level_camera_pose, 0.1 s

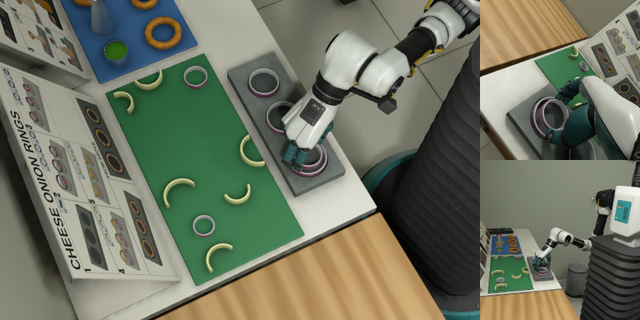R 136 1213 583, 0 100 0, -66 0 -75, 52, tips 15 13 124, 24 80 125, 7 80 125, -10 43 56, -22 42 51. Base. Camera 2065, 1 91 42, 100 -1 0
R534803396500600500434500425052t500500500i500500500m500500500r500500500l500500500 B500500500

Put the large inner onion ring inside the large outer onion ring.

R534804396500600500434500425054t500498500i500502500m500502500l501500500
